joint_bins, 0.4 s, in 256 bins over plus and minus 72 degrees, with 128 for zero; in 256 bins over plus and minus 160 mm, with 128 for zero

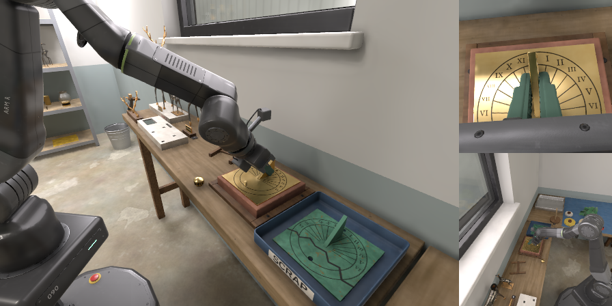R joints -21 37 83 34 27 -49, 640 220 57, 46 44 -77, 69 -72 0, 8. Torso joints 330. Camera 626 -292 383, -15 87 -47, 99 15 -3

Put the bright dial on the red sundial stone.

128 129 128 128 128 128 99 128
